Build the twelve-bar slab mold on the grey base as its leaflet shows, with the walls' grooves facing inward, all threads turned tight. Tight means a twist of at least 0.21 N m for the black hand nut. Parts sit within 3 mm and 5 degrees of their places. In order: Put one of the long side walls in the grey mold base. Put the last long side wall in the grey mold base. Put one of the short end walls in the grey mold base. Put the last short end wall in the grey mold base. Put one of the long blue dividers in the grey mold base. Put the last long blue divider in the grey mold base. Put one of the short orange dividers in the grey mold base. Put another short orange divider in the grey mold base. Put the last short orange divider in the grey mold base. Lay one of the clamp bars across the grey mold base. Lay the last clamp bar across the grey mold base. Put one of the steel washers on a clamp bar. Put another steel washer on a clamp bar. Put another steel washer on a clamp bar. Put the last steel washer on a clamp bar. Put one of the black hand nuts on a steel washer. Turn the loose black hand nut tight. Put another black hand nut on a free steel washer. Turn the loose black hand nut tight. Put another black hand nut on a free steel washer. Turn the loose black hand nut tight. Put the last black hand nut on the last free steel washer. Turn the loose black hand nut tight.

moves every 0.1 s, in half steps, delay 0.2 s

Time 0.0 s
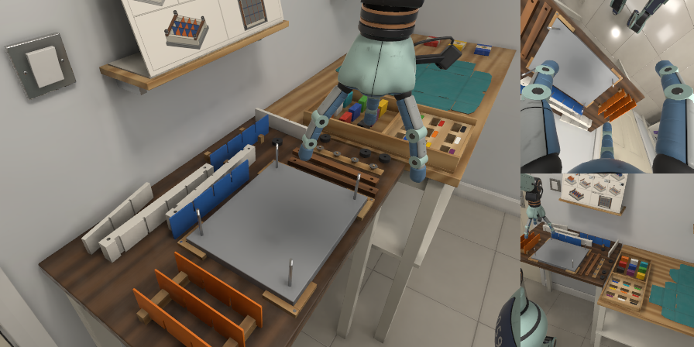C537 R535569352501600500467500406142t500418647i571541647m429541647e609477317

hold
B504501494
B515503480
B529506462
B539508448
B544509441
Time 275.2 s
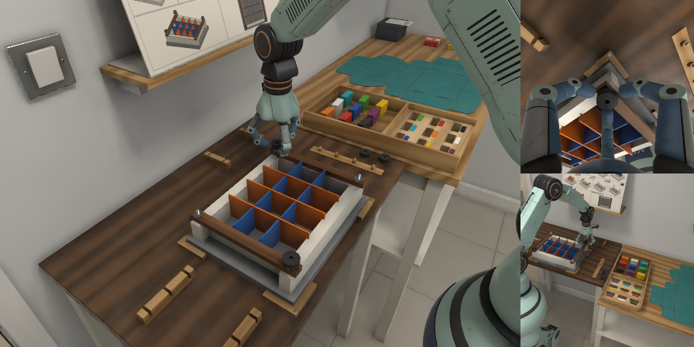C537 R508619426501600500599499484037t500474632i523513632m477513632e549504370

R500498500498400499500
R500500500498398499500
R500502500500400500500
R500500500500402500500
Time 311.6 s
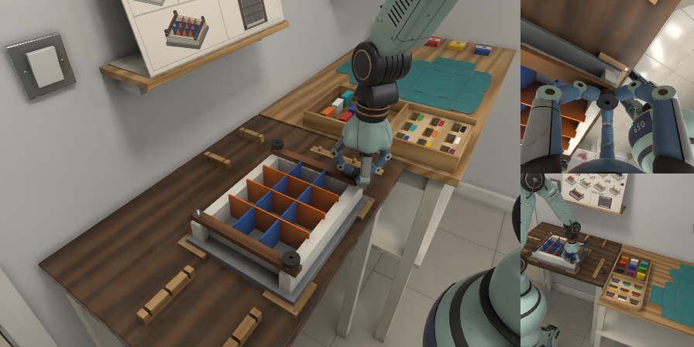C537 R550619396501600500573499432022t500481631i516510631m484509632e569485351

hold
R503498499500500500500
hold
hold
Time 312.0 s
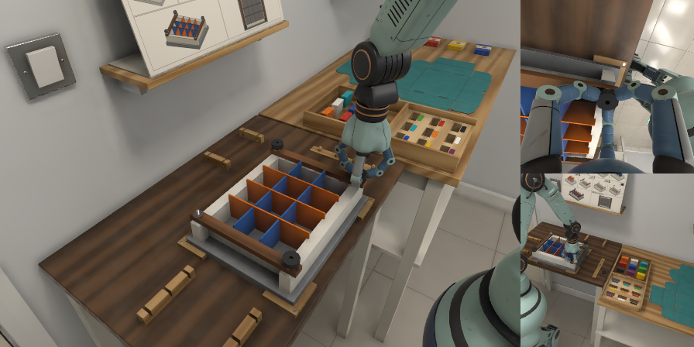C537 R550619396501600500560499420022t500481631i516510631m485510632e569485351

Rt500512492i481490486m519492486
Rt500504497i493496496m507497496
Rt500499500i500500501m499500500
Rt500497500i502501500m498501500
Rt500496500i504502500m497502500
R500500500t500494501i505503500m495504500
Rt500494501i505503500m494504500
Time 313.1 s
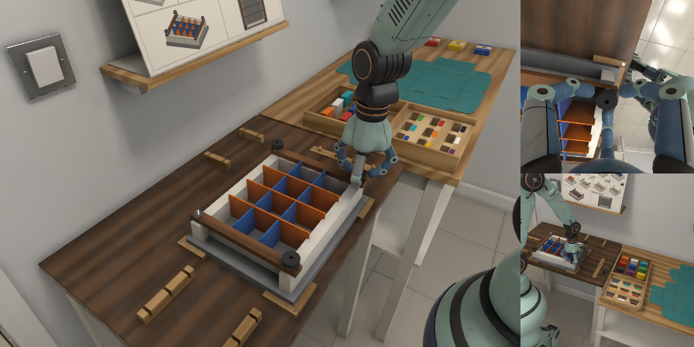C537 R550619396501600500560499420038t500472632i523513632m477514632e569484350

R500500500500450500500
R500500500500406500500
R500500500498388499500
R500500500498382499500
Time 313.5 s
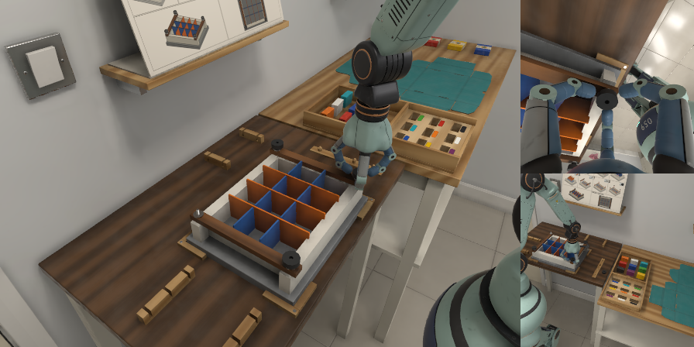C537 R550619396501600500578499438037t500473632i523513632m477514632e569484350

R500500500500384500500
R500500500500386500500
R500500500498382499500
R500500500498384499500
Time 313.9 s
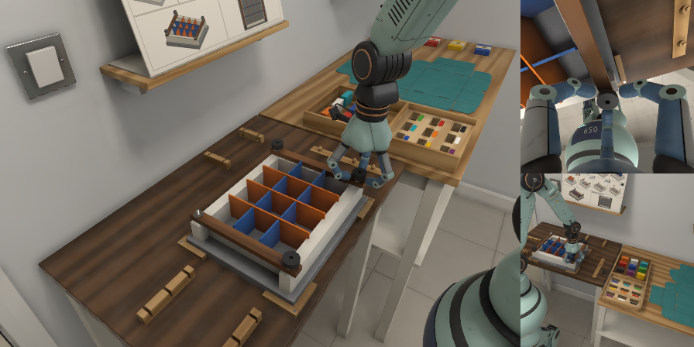C537 R550619396501600500598499522037t500473632i523513632m477514632e569484350

R500500500498382499500
R500500500500384500500
R500500500500382500500
R502500501498382499500
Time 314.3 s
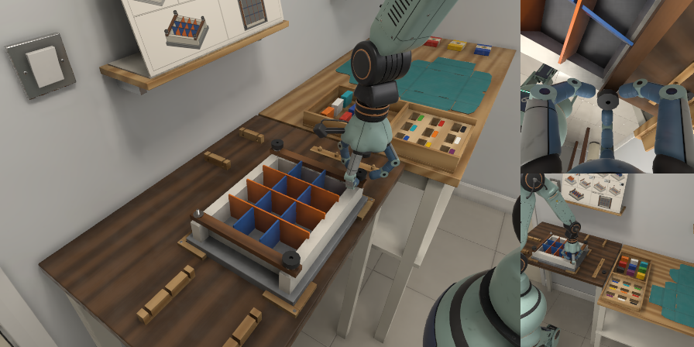C537 R550619396501600500545500589037t500473632i523513632m477514632e569485351

R500500500498384499500
R500500500498384499500
R500500500498384499500
R500500500498384499500
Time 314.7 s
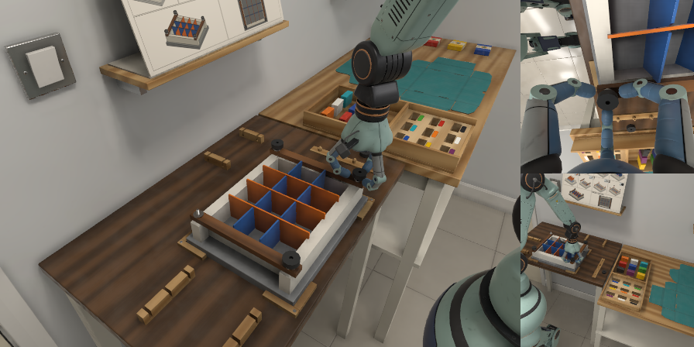C537 R550619396501600500458501591037t500473632i523513632m477514632e569484350

R500500500500386500500
R500500500500384500500
R500500500498382499500
R500500500499382497500
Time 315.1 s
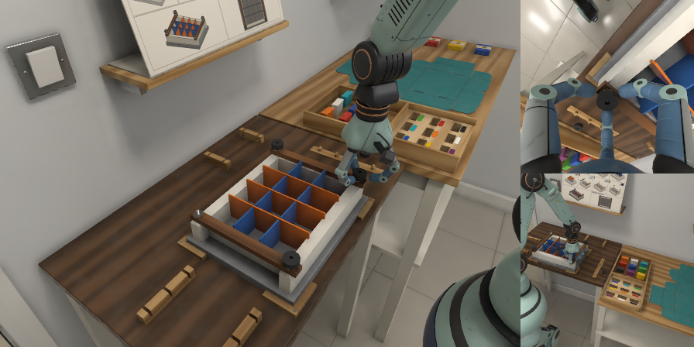C537 R550619396501600500403501526037t500473632i523513632m477514632e569484350

R500500500500384500500
R500500500500384500500
R500500500498384499500
R500500500498382499500
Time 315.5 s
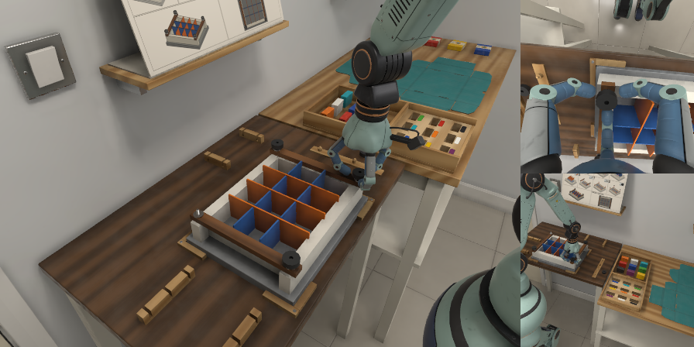C537 R550619396501600500419501441037t500473632i523513632m477514632e569484350

R500500500500382500500
R500500500500394500500
R500500500500434500500
R500500500500476500500
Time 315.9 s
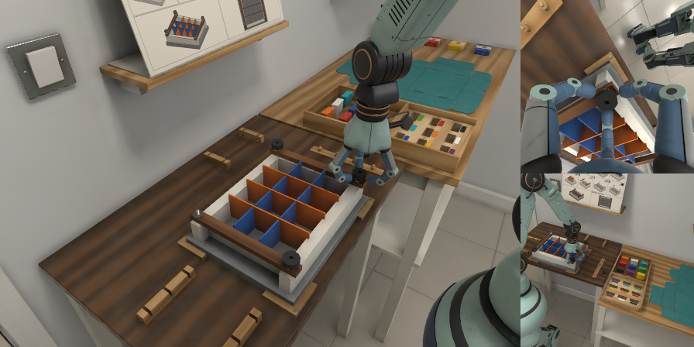C537 R550619396501600500494500400037t500473632i523513632m477514632e569484350

hold
hold
Rt500505500i496498500m504498500
hold
Ri496498500m504498500
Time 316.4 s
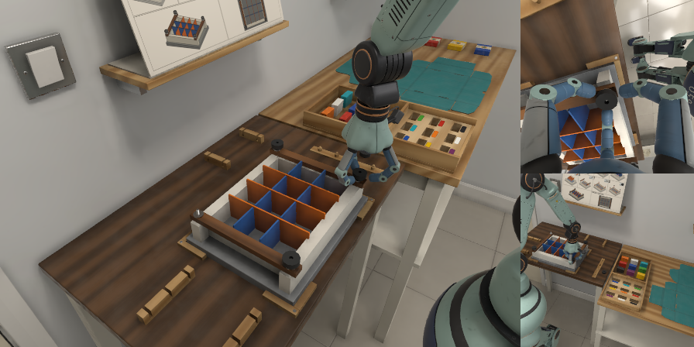C537 R550619396501600500514500401037t500474632i523513632m477514632e569484350

Rt500503500i496498500m504498500
Ri496498500m504498500
Rt500498500i496497500m504498500
Rt500499500i500499500m500499500
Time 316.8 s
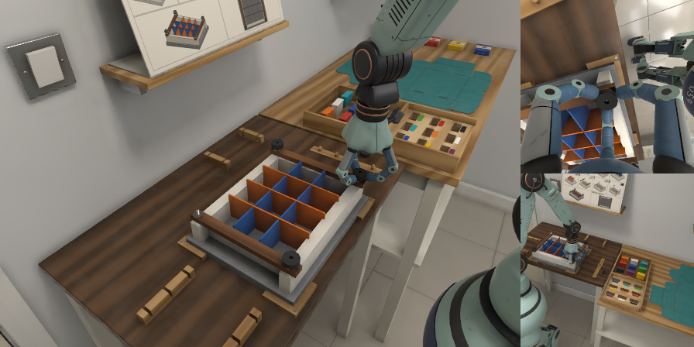C537 R550619396501600500514500401027t500478632i518511632m481511632e569484350

Rt500507496i491494493m509494493
Rt500515491i482489485m518489485
Rt500519488i476486479m524486479
R500498500500508500500i478487481m522487481
R500498500500548500500m521487482
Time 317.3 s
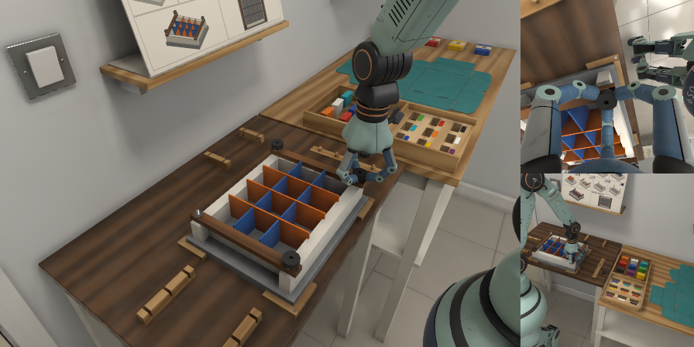C537 R550619396501600500514500401022t500480631i516509631m484510631e569484350

R499498502500592500500
R500498500500612500500i479487482
R502498501502618501500
R502498501502616501500
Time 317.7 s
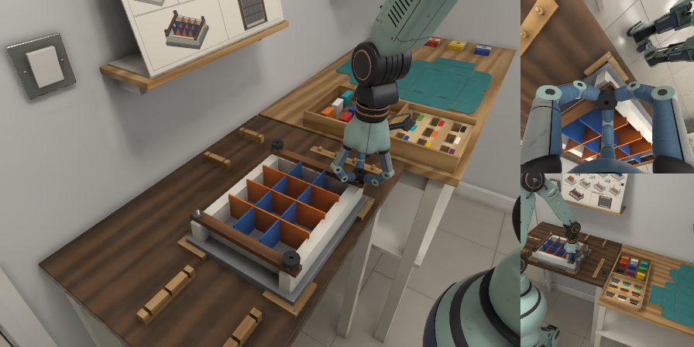C537 R550619396501600500467500405021t500480631i515509631m485510631e569485351

R502498501500616500500
R502498501500616500500
R503498499502620501500
R503498499501618503500
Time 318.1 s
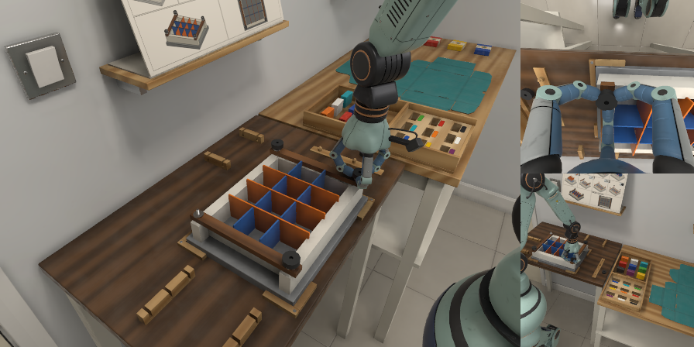C537 R550619396502600500406502465021t500481631i515510631m485510631e569485351

R503498499501618503500
R503498499500616500500
R503498499500618500500
R501498498502620501500
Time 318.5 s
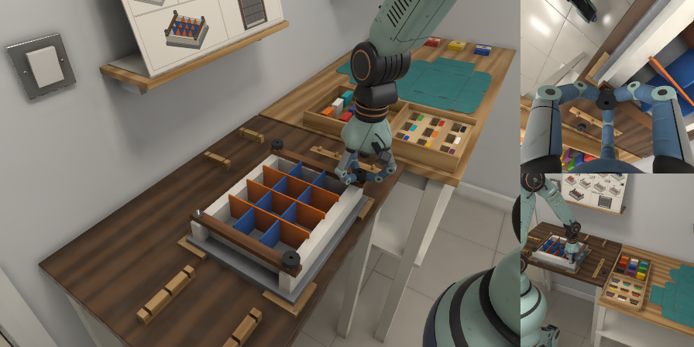C537 R550619396502600500414501551021t500481631i515510631m485510631e569485351

R502498496502618501500
R502498496502618501500
R502498496502616501500
R501498498502618501500
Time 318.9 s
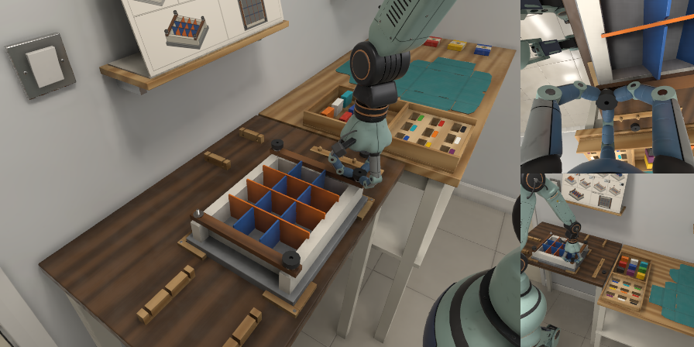C537 R550619397502600499486501599021t500481631i515510631m485511631e568485351

R501498498502618501500
R499498497502618501500
R499498497502618501500m520485482
R499498497502618501500
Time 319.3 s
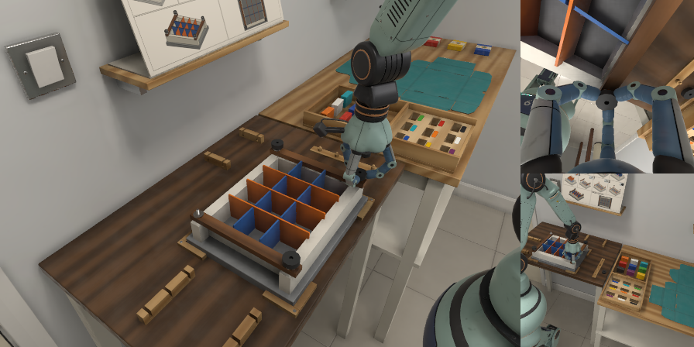C537 R551619396501600499568500574021t500481631i515510631m485510631e569485351

R499498497502616501500
R499498497502616501500
R499498497500616500500
R498498499500618500500
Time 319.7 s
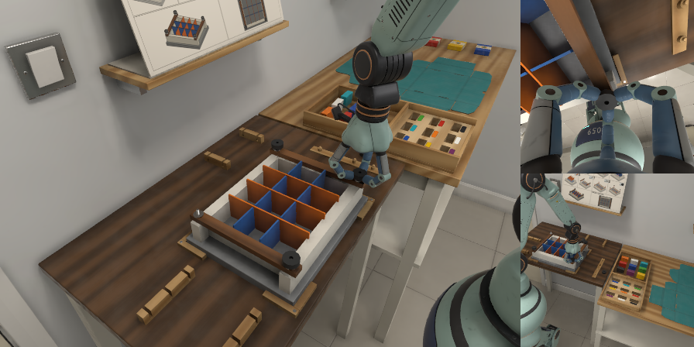C537 R551619396500600500600500494021t500481631i515510631m485510631e569485351

R498498499501608498500
R498498499501568498500
hold
hold
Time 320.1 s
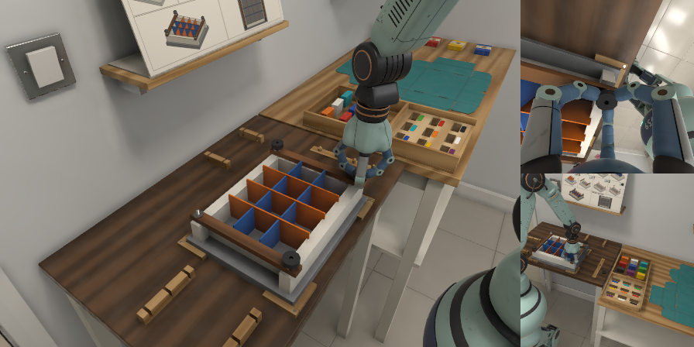C537 R551619396501600500564499423021t500481631i515510631m485510631e569485351

R500498500500500500500
hold
Rt500513492i483489488m516488488
Rt500505498i494496497m506496497
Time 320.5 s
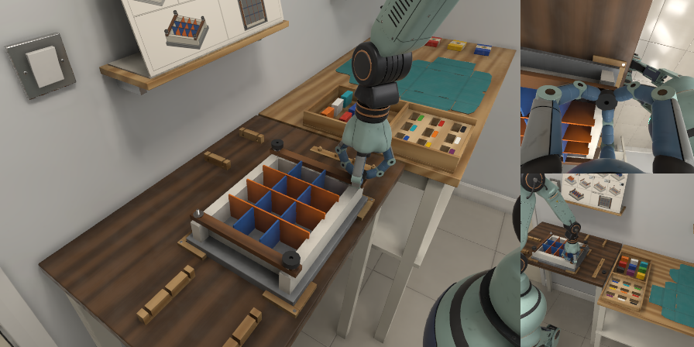C537 R551619396501600500560499420021t500481631i515510631m485510631e569485351

Rt500499500i501500500m500501500
Rt500497500i502501500m498501500
Rt500495500i503502499m496502499
Rt500494501i505503500m494502500
Rt500496500i506503500m494502500
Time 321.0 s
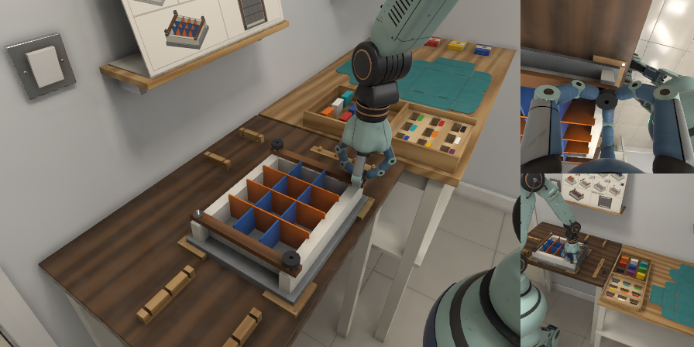C537 R551619396501600500560499420026t500478632i518511632m483511632e569485351

Rt500498500i504502501m496501501
hold
Rm500500501
R500500500500492500500i500499500
R500500500500450500500
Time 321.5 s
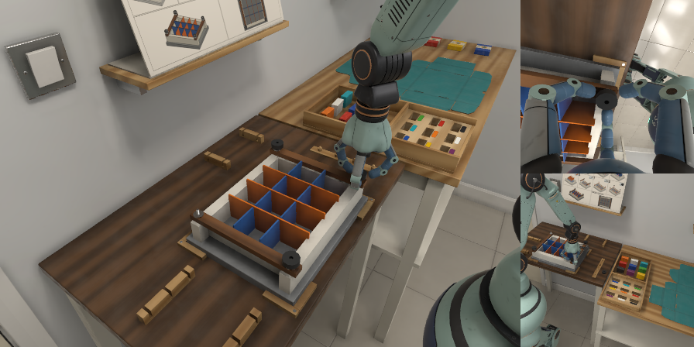C537 R551619396501600500560499420037t500473632i523514632m477513632e569485351

R500500500500406500500t500500501
R500500500498388499500
R500500500498386499500
R500500500500384500500
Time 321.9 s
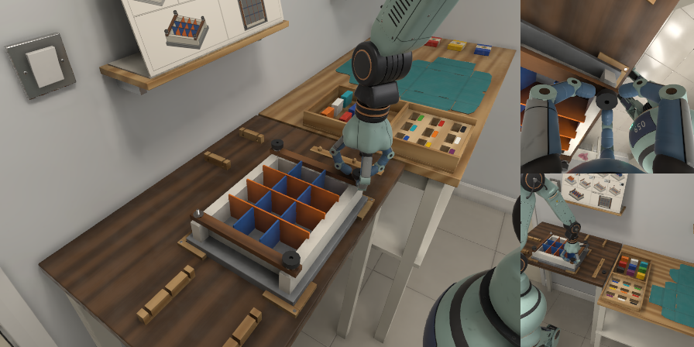C537 R551619396501600500585499448037t500473632i523513632m477513633e569485351

R500498500500384500500
R500498500498382499500
R500500500498382499500
R500502500498384499500
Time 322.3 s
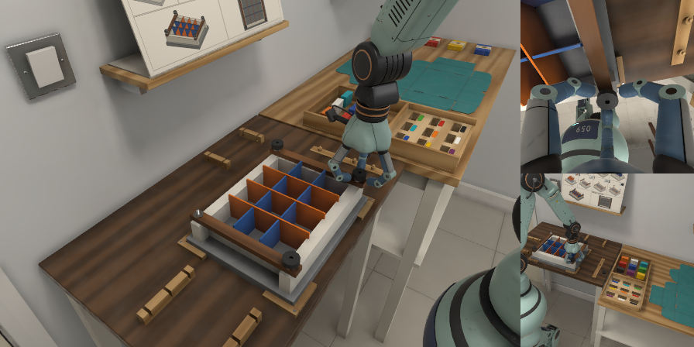C537 R551619396501600500595499532037t500473633i523513632m477513633e569484350

R500500500498384499500
R500500500498382499500
R500500500500382500500
R500500500500384500500
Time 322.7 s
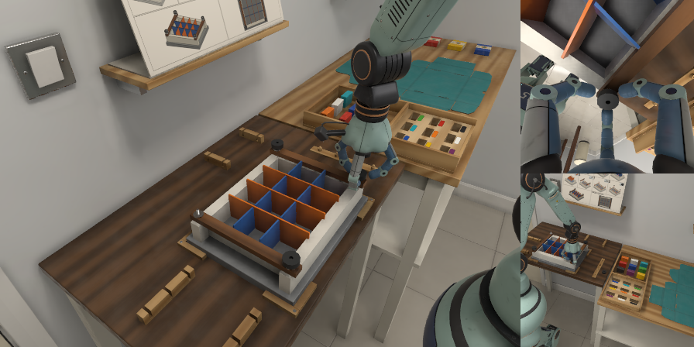C537 R550619396501600500535500594037t500473633i523513632m477513633e569485351

R500500500498384499500
R500500500498384499500
R500500500498384499500
R500500500498384499500
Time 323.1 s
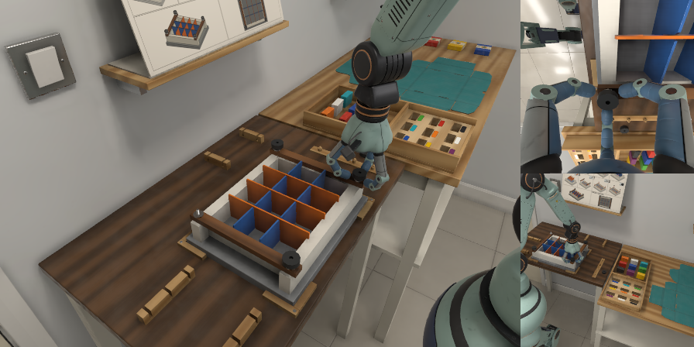C537 R550619396501600500448501586037t500473633i523513632m477513633e569485351

R500500500498384499500
R500500500500384500500
R500500500500382500500
R500500500498382499500
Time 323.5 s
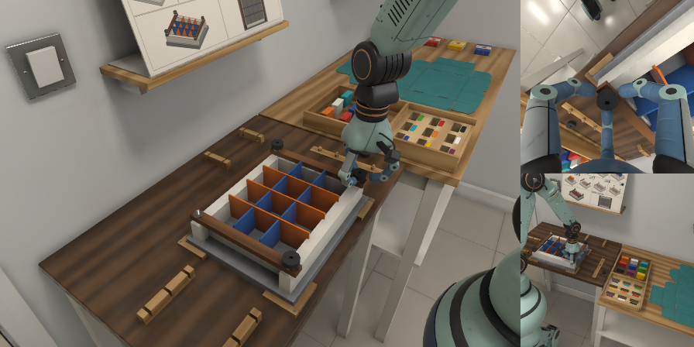C537 R551619396501600499401501515037t500473633i523513632m477513633e569485351

R500500500498382499500
R500500500500384500500
R500500500500382500500
R500500500500382500500
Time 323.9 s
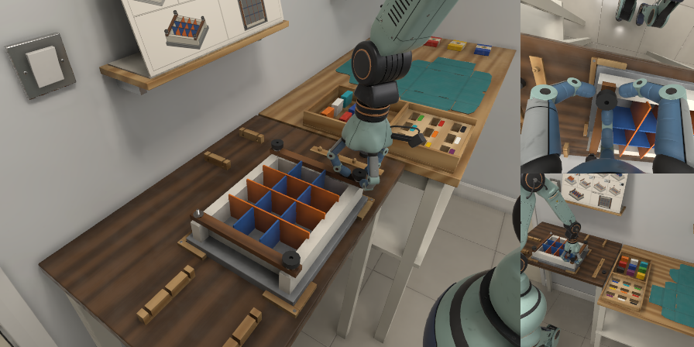C537 R550619396501600499426500432037t500473633i523513632m477513633e569485351

R500500500500392500500
R500500500500432500500
hold
R500500500500498500500
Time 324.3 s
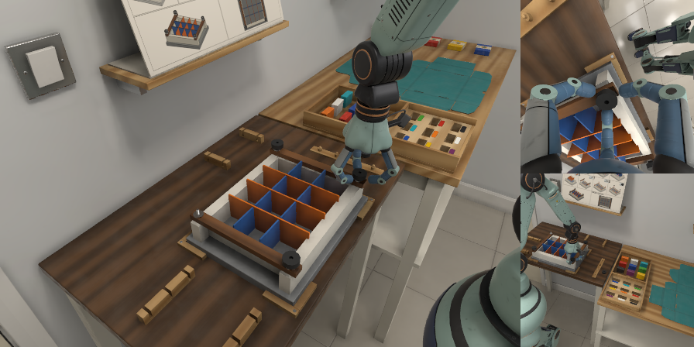C537 R550619396501600500505500400037t500473633i523513632m477513633e569485351

hold
Rt500505500i496498500m505497500
hold
Rt500505500i496498500
Rt500504500i496498500m505497500
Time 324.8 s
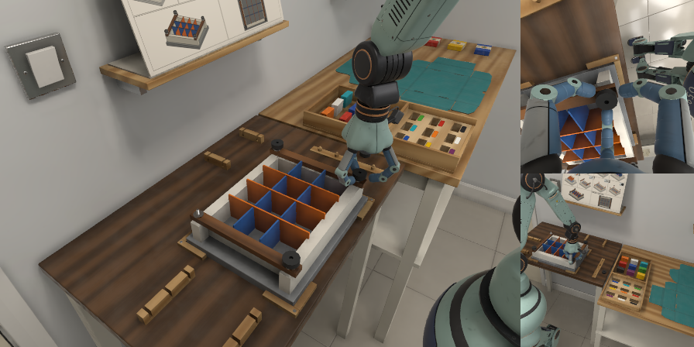C537 R550619396501600500515500401036t500474633i523513632m478513633e569485351

Rt500498500i496498500m505497500
Ri496498500m501500499
Rt500503497i495497497m506497496
Rt500512493i486492489m515492488
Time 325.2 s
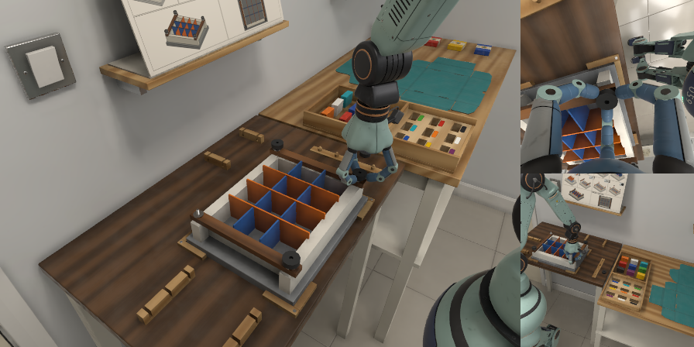C537 R550619396501600500514500401026t500477633i518510633m483510634e569484351

Rt500518489i479488482m522487481
Rt500513493i483491487m518490486
R500498500500508500500
R500498500500548500500
R500498500500590500500
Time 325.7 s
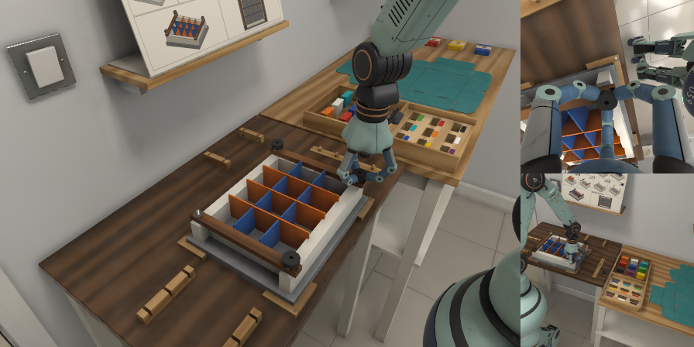C537 R551619396501600500514500401022t500480631i516509631m484509632e569485351

R500498500500608500500t500512493i482492488m518489486
R500498500500614500500t500514491i480491485m520487483
R500498500502616501500t500516490i478490483m522486481
R500498500502616501500t500516489i477489481m523486479
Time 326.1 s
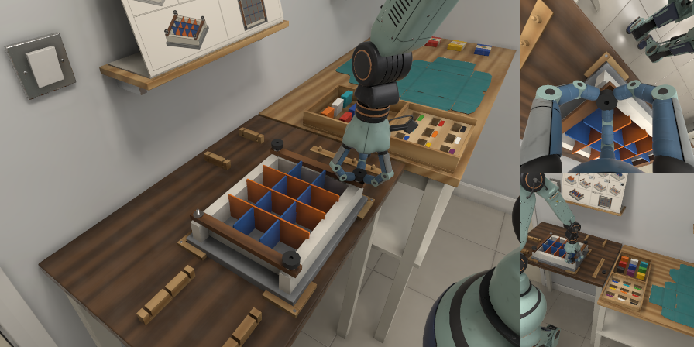C537 R550619396501600500459500409022t500480631i517508631m484510632e569485351

R500498500500616500500t500516489
R500498500500614500500
R500498500500614500500
R501498498502614501500
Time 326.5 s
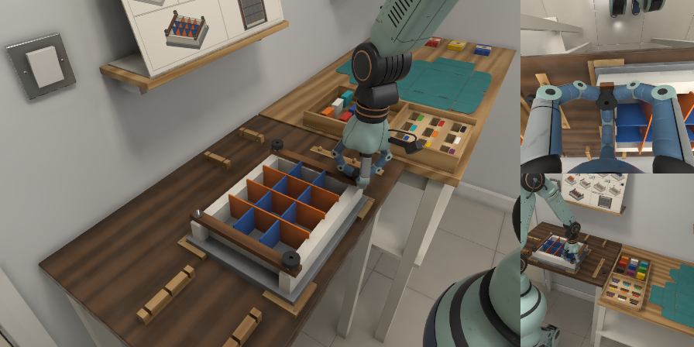C537 R550619396501600500404501473022t500481631i516508631m484510632e569485351

R501498498502616501500
R501498498500614500500
R503498499499614502500i477490482
R501498498502616501500
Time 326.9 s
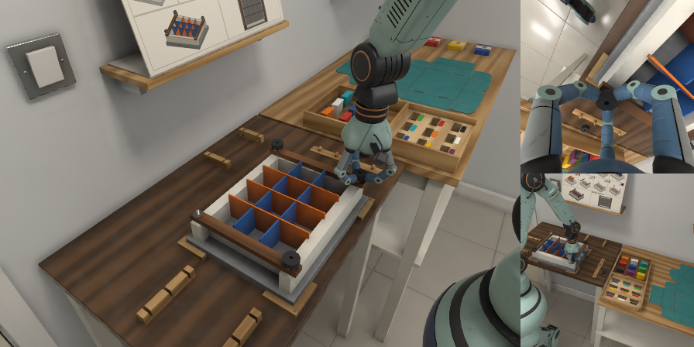C537 R550619396502600500418501557021t500481631i516508631m484510632e568485351

R501498498502614501500
R501498498502614501500
R501498498502616501500
R501498498502616501500
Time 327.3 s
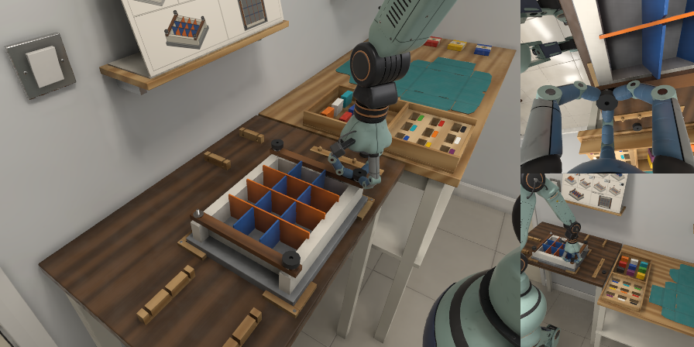C537 R550619396501600500489500599021t500481631i516508631m484510632e568485351

R501498498500614500500t500515490i476491482m523484479
R501498498500606500500
R501498498502566501500i474494481
R501498498502524501500
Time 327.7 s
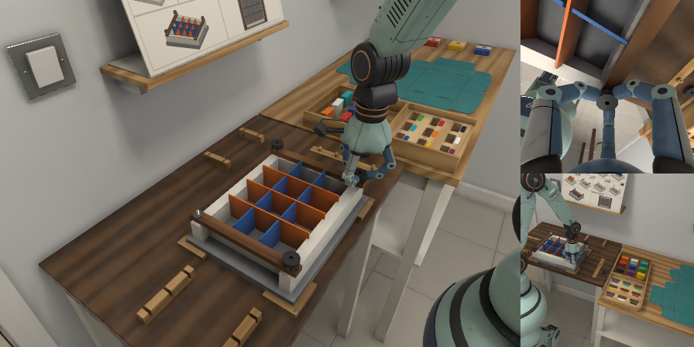C537 R550619396501600499570499572021t500481630i518507631m486512631e568485351

Ri473496481m520481479
hold
R501498498500508500500
R501498498500542500500i473497482m520480479
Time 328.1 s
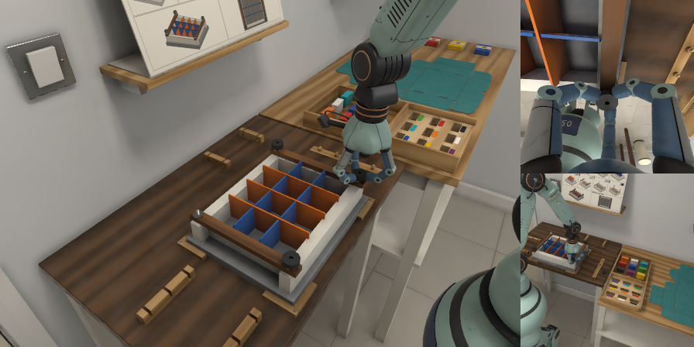C537 R550619396501600500587499549021t500482630i518506631m487513631e568485351

R501498498500574500500
R501498498500572500500
R501498498502550501500i472498481m520479478
R499498497502528501500
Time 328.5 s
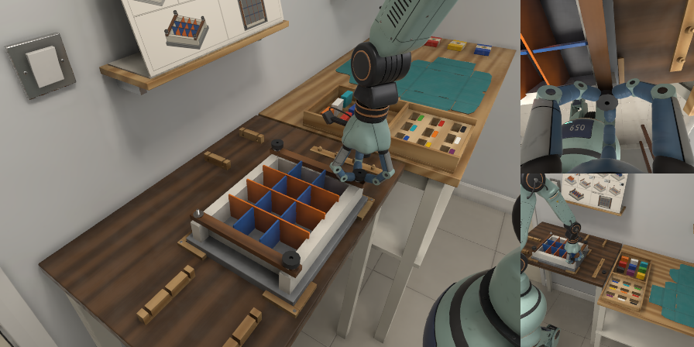C537 R550619396501600500598499522021t500481631i518506631m487513631e568485351

R498498499i477490482m516479480
hold
Ri479488483m516478480
R498498499500506500500
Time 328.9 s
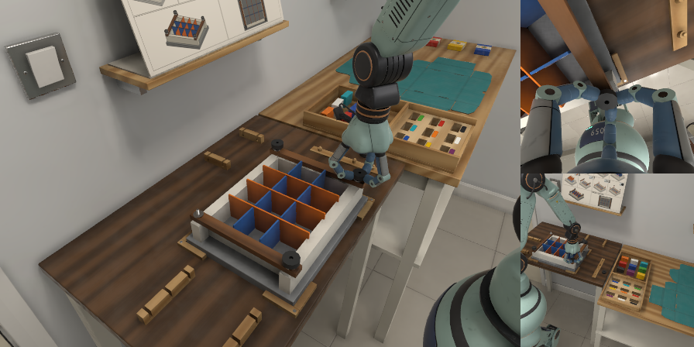C537 R551619396501600500600499499021t500480631i513514631m489513631e569485351

R498498499500530500500
R498498499500550500500i479487483
R497498501501548498500
R497498501501536498500
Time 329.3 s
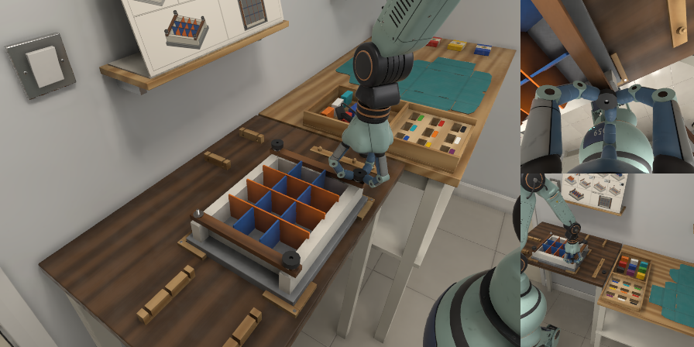C537 R551619396500600500600500490021t500480631i513513631m489512631e569485351

R497498501500520500500t500517489i479488483m515477480
hold
hold
Rt500513492i483491488m513483485
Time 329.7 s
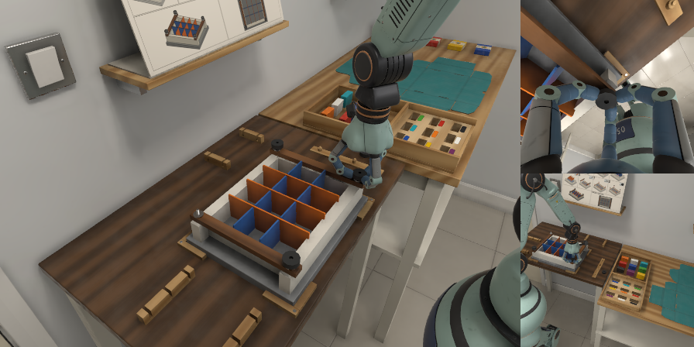C537 R551619396501600500594499466021t500480631i514512631m489512631e569485351

Rt500505498i493496497m505494497
Rt500499500i500501500m499500500
Rt500497500i502501500m497501500
Rt500495500i503502499m495501499
Rt500493500i507502500m490502500
Rt500496501i508501501m489502501
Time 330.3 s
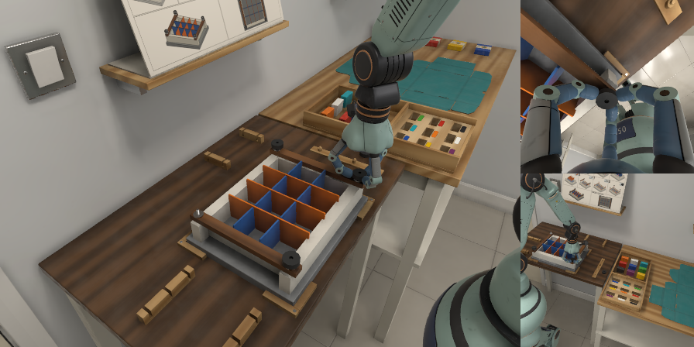C537 R551619396501600500594499465025t500478632i516513632m488515632e569485351

Rt500499501i505500501m490499501
Rm495498501
Rm499498500
R500496500
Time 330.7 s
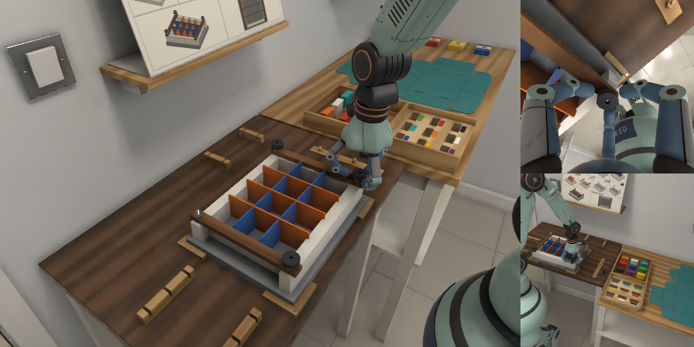C537 R550619396501600500594499465039t500472632i523514632m478516632e569485351

R500478500
R502462505500496500500
R510466527500480500500
R517482548500462500500
